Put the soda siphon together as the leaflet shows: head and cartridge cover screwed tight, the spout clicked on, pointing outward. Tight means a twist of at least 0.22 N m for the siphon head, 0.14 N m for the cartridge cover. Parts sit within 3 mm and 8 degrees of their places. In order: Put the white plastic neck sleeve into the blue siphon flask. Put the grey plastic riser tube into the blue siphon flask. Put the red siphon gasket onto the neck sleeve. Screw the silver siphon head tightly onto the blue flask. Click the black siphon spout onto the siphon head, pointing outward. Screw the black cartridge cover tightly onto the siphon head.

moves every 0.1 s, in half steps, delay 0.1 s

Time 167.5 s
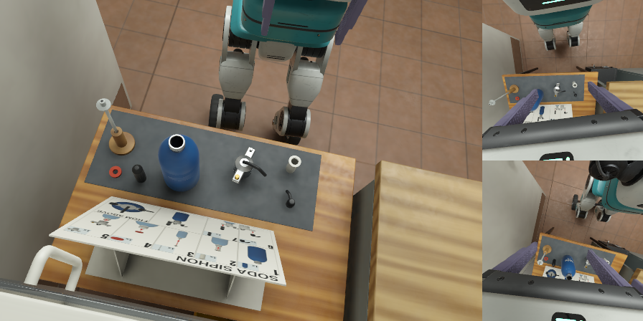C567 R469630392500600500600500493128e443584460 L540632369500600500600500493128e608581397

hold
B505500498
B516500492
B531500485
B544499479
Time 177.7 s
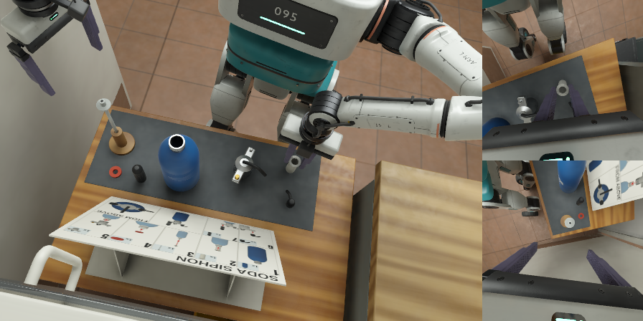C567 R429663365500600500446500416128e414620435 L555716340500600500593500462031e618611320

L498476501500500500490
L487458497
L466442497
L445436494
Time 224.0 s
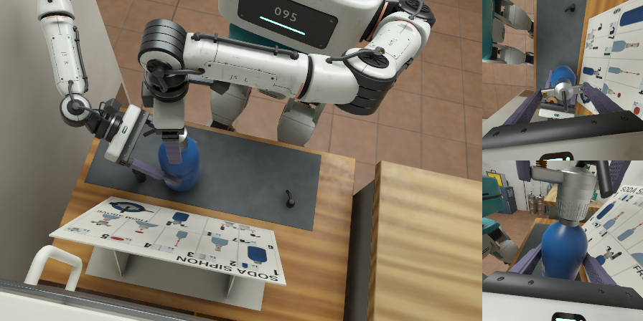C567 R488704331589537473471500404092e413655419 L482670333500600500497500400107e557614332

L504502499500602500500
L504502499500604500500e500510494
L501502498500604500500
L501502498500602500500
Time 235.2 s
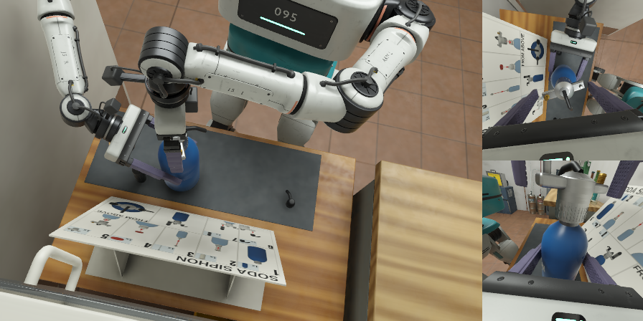C567 R487704331589537473471500404092e413655419 L483671332500600500492500600128e555623329

L499488502500454500500
L499482502500428500500
L499478504500408500500
L499482504500400500500e500480508
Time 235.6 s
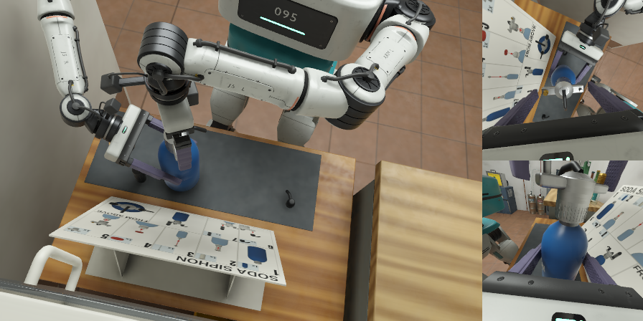C567 R487704331589537473471500404092e413654419 L483669332500600500460500592128e555620330

L499492502500398500500e502482506
L500500500500396500500e501490502
L499500498500396500500
L500500500500398500500
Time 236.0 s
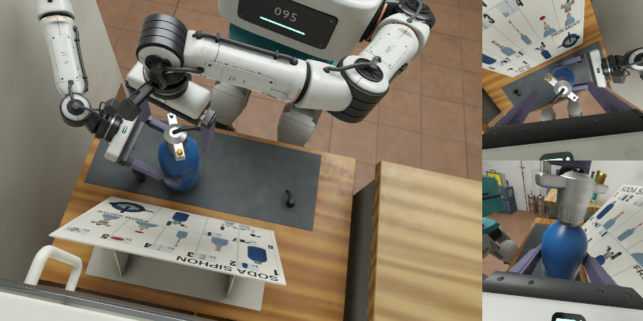C567 R487704331589537473471500404092e413654419 L482667333500600500407500536128e556617331

L500500500500398500500e501488504
L500500500500398500500
L500500500500398500500
L500500500502398499500e501488504
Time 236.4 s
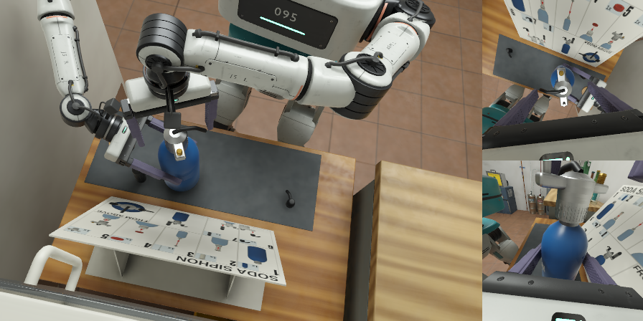C567 R487704331589537473471500404092e413655419 L482667333500600500405500468128e556615332

L500500500502396499500
L502504499500396500500
L501514498500398500500e506492500
L501518496500406500500
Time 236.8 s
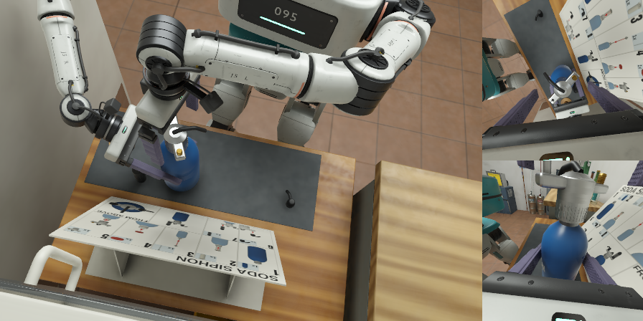C567 R487704331589537473471500404092e413654419 L482667333500600500466500406128e557613332

L499518498500418500500
L500514500502442499500
L500506500502474499500
hold
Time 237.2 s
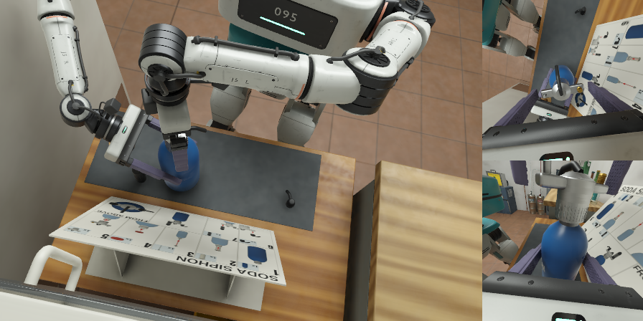C567 R487704331589537473471500404092e413654419 L483671332500600500526500404128e557613332

hold
L500500500500502500460
L500500500500500500460
L500500500500500500460
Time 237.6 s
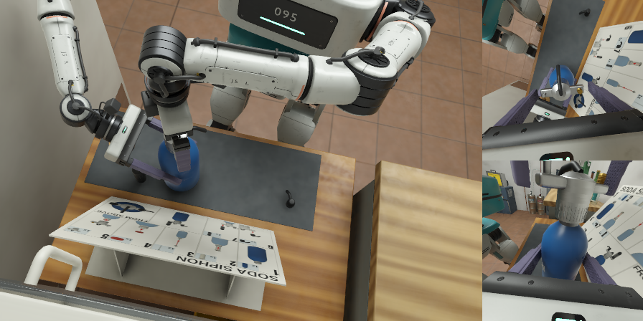C567 R487704331589537473471500404092e413654419 L483671332500600500529500404128e557613332

hold
L500500500500500500460
L501500498498500501460
L501500498498504501490
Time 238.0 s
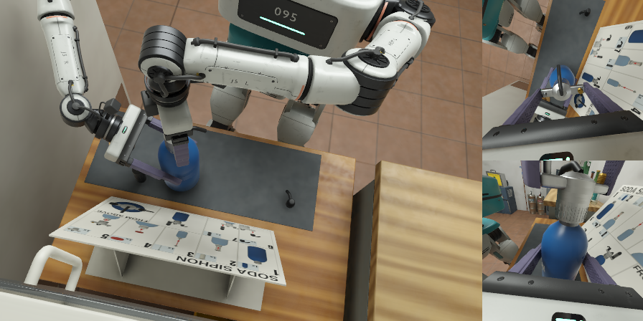C567 R487704331589537473471500404092e413654419 L482671332500600501529501404107e557613332

L499502498500530500490
L499502498499558498490e496504501
L499502498498580499500
L499502498498594501500
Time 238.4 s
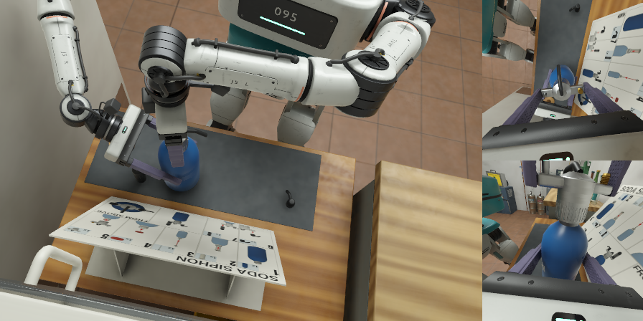C567 R487704331589537473471500404092e413654419 L482671332500600501506501400107e557614332

L499502498500598500500e498510499
L498504501498600501500
L499504502498600501500
L500504500498598501500e497508497
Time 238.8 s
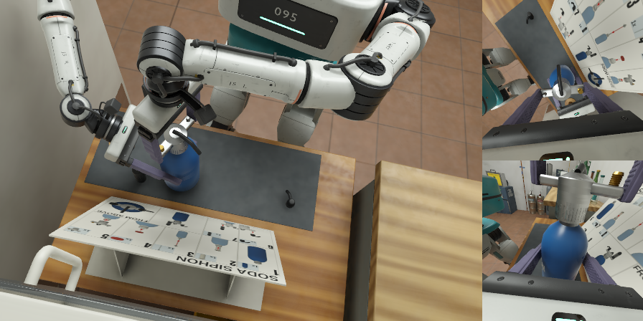C567 R487704331589537473471500404092e413654419 L482671332500600501437500423107e556616331

L500504500498592501500
L500504500498584501500
L500504500500566500500
L500504500500550500500
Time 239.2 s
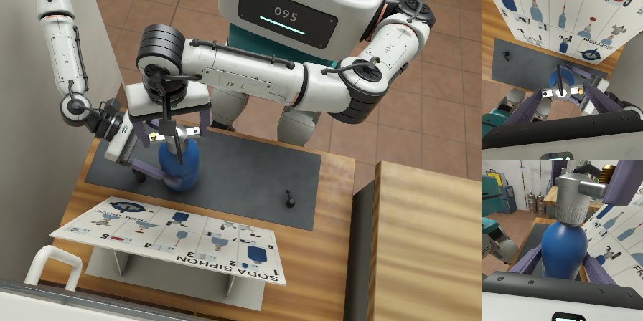C567 R488704331589537473471500404092e413654419 L482671333500600500402500482107e555618331

L500502500500538500500e502500499
L500502500500530500500
L500502500500518500500
hold
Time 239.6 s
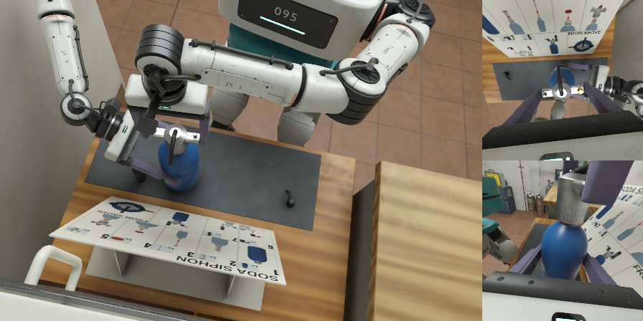C567 R488704331589537473470500404092e413654420 L482671333500600500400500509107e555619331

L501502502
hold
L501502502500506500520
hold
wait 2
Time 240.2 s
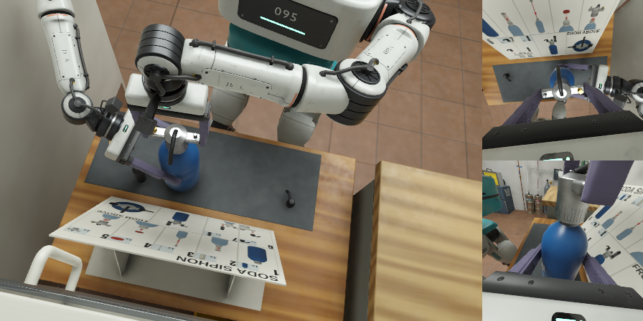C567 R488704331588537471469500405092e413654420 L482671333500600500401500512112e555619331

hold
hold
L499498498
L500484500
L500464500
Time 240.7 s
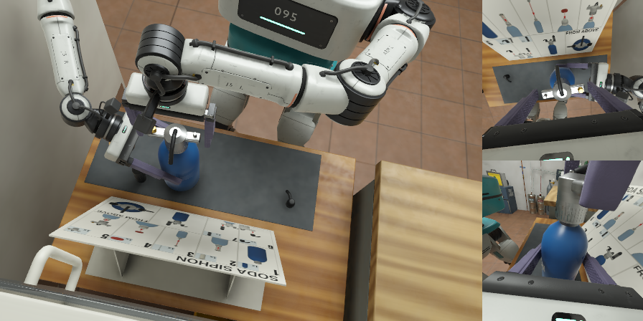C567 R487704331589537474472500404092e413654419 L482672333500600500401500514127e555619331

L500438500500498500500
L502420499500492500500e495456528
L515418496500484500500e507442527
L533430491500478500500e525450510
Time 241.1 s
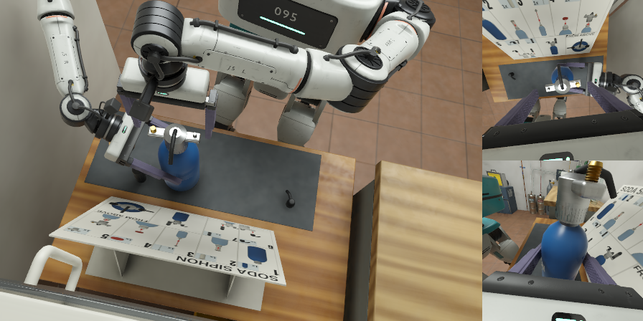C567 R487704331589537474471500404092e413654419 L482659333500600500401500512127e554612335

L556478485500478500500e561478472
L576532482500480500500
L586556479500480500500
L586560479502482499500
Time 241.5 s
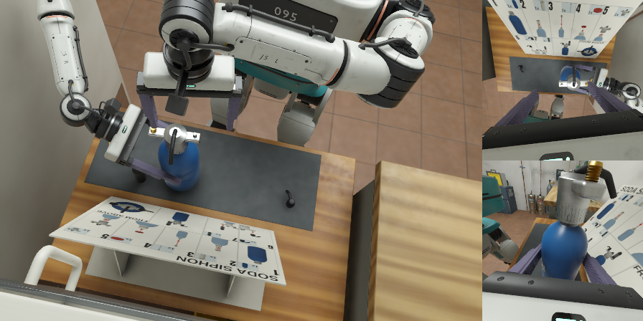C567 R487704331589537474471500404092e413654419 L494654330500600500400500495127e566607330

L584560480501482498500e588526458
L584560480501482498500e586524467
L584558482502482499500e586526473
L584558480502482499500
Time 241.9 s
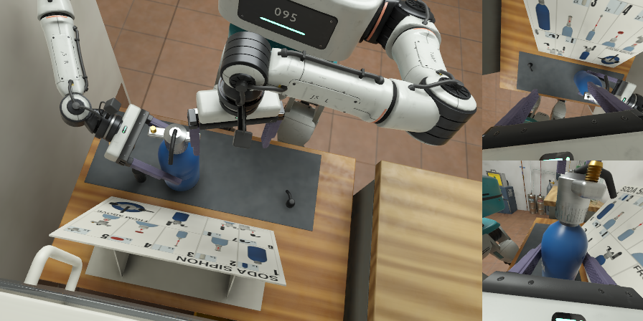C567 R487704331589537473471500404092e413654419 L513667325499600500402499481127e587612319

L584558480499482498500
L584560480499482498500
L582558482502484499500
L582560482501482498500e580528504
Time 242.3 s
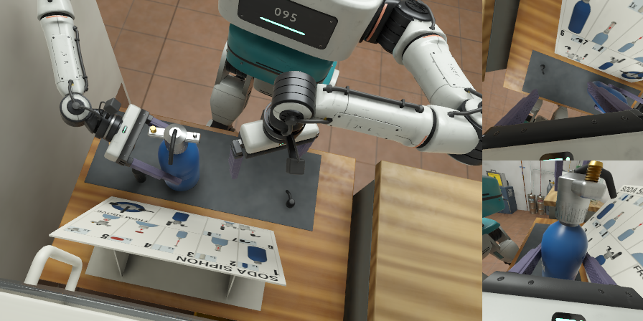C567 R487704331589537473471500404092e413655419 L531680321499600499405499467127e606620315

L574568483501482498500e572538506
L564576485500482500500
L553584488499482498500
L539586490499482498500
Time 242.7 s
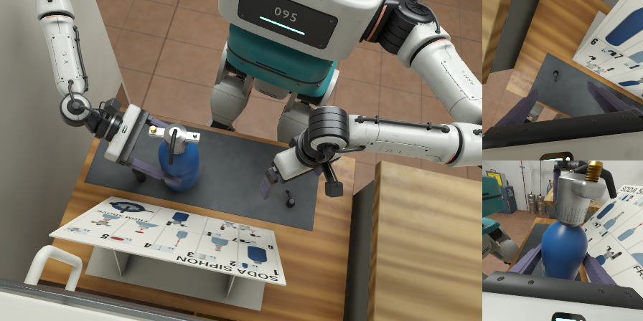C567 R487704331589537473471500404092e413654419 L548695317499600500411499455127e624629317

L523580494500484500500
L512568497500488500500
L506548498
L502530499500496500500
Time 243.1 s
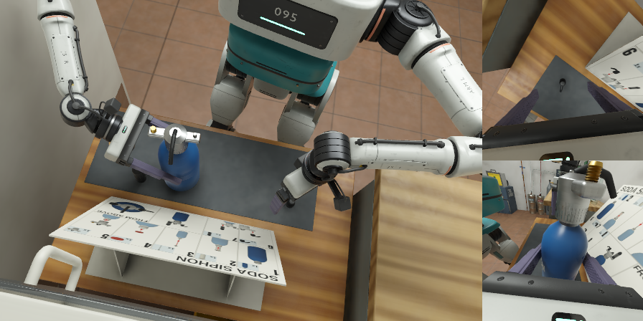C567 R487704331589537473471500404092e413654419 L554713316500600500417500444127e629638317

L500514500
hold
hold
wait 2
L499516498500500500460
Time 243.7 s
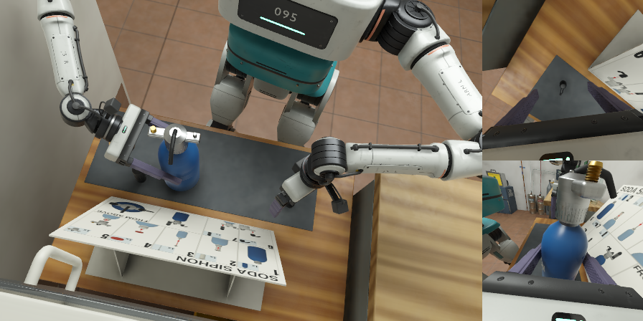C567 R487704331589537473471500404092e413654419 L554717316500600500418500443127e629640317

L498532499500500500460
L498538501500500500460
L500538500e493510498
L500532500500500500460
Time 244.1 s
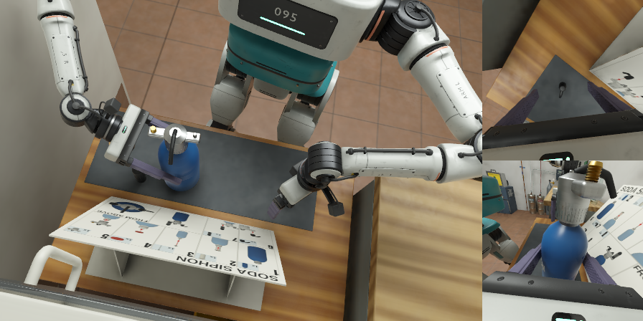C567 R487704331589537473471500404092e413654419 L554721315500600500418500443127e628642317

L499524498500500500460
L500514500500500500460
hold
hold
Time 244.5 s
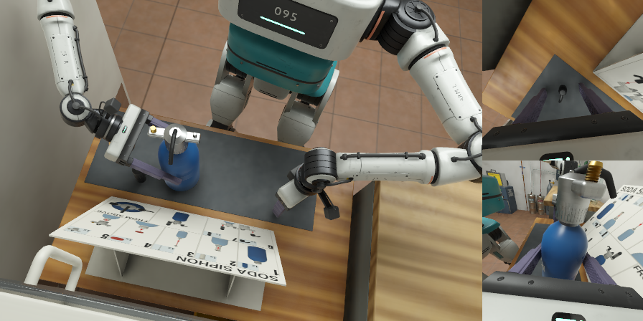C567 R487704331589537473471500404092e413654419 L554728315500600500418500443072e627644316

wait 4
L500500500500500500460
L500500500500500500460
L500500500500500500460
hold
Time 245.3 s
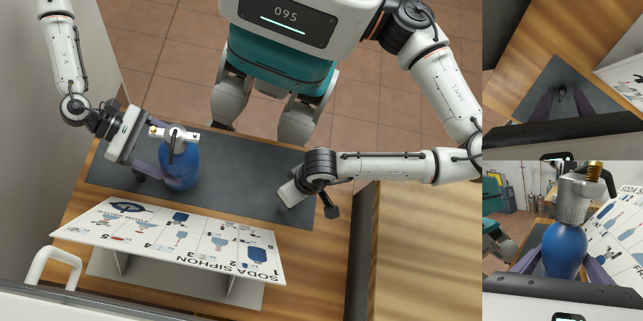C567 R487704331589537473471500404092e413654419 L554728316500600500418500443046e627644316

L500500500500500500460
L500500500500500500478
hold
hold
L499492498500504500500
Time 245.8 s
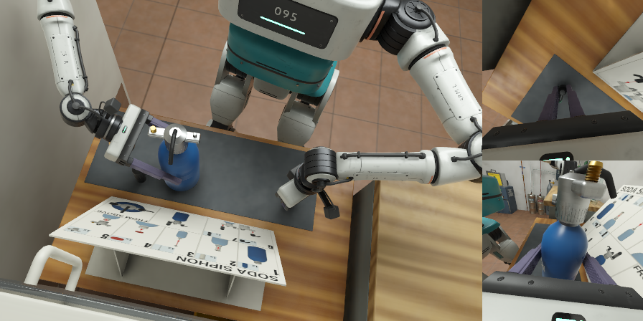C567 R487704331589537473471500404092e413654419 L554728316500600500418500443021e627644317

L499476498500512500500
L500452500500524500500
L502430501500534500500
L496414501500542500500
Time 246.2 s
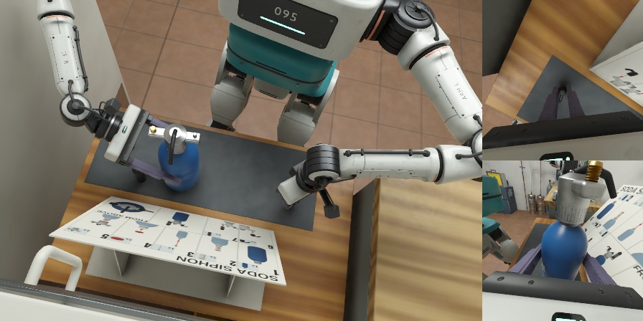C567 R487704331589537473471500404092e413654419 L554724315500600500414500449021e628641317

L486404504501550498500
L473404507501556498500e474454495
L459410511500558500500e461452494
L446418514500558500500
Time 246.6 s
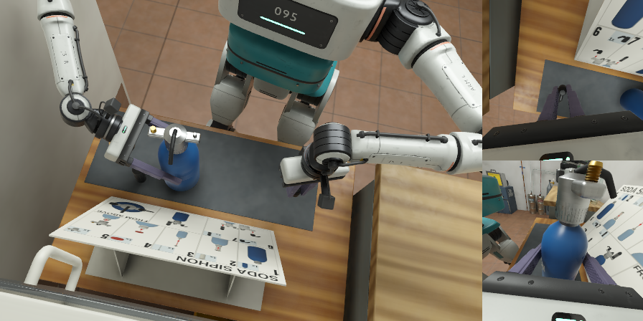C567 R487704331589537473471500404092e413654419 L551702316500600500401500487021e626632317

L432428518500558500500
L422438518500556500500
L419444521500554500500
L417448522500554500500e413472500
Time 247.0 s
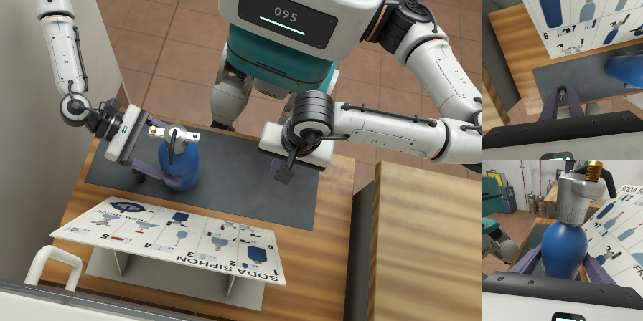C567 R487704331589537473471500404092e413654419 L539687319500600500404500526021e611625315

L415448522501554502500e413468508
L415448522501552502500
L414448521501552502500
L414448521499554502500
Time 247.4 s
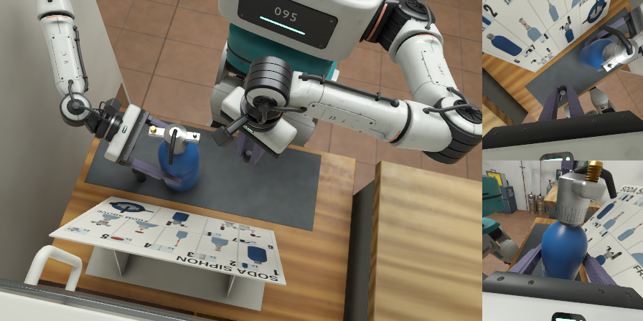C567 R487704331589537473471500404092e413654419 L520674325500600500423500564021e591618316

L417450522498552501500
L427454519498548501500
L436462517501542502500e437480535
L453480510501530502500
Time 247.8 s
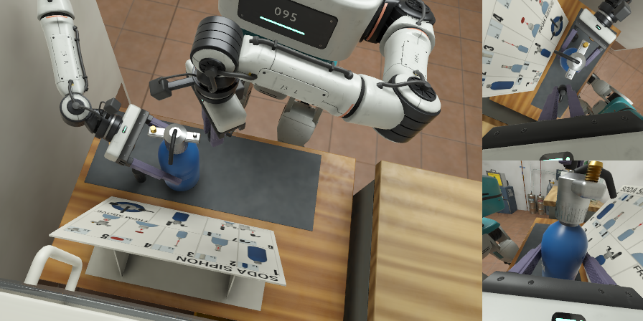C567 R487704331589537473471500404092e413654419 L501663330501600500454500589021e571615323

L474502505499518502500
L490512501
L496506501500502500500
hold
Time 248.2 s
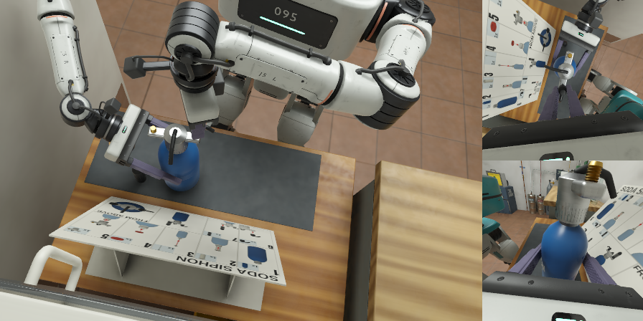C567 R487704331589537473471500404092e413654419 L493660332500600500473500596021e565614327

L500500500
hold
hold
hold
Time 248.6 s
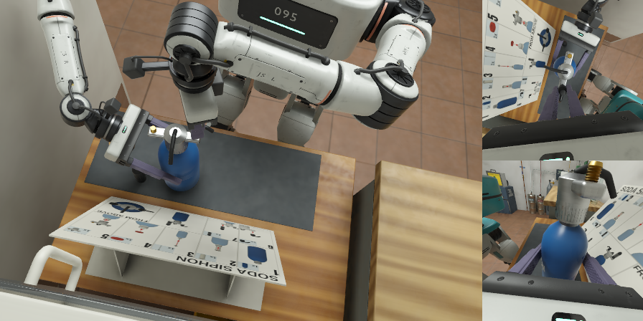C567 R487704331589537473471500404092e413654419 L493660332500600500473500596021e565614327

hold
L499508498
L498516499
L498520499
L500518500
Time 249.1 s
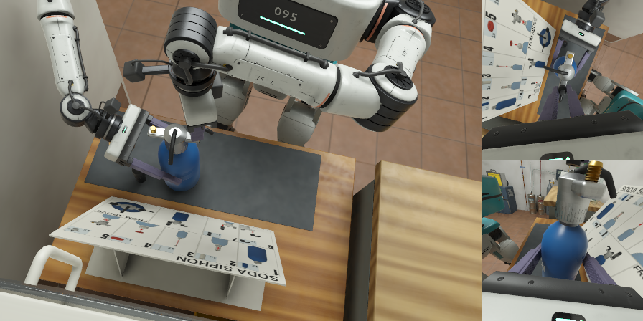C567 R487704331589537473471500404092e413654419 L492663332500600500473500596021e565615326

L502516499
L500518500
L500518500
L500518500
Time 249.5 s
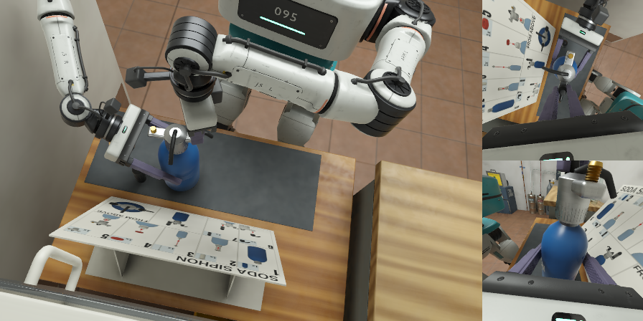C567 R487704331589537474471500404092e413654419 L492666332500600500473500596021e565617325

L499522498
L499526498
L499526498
hold
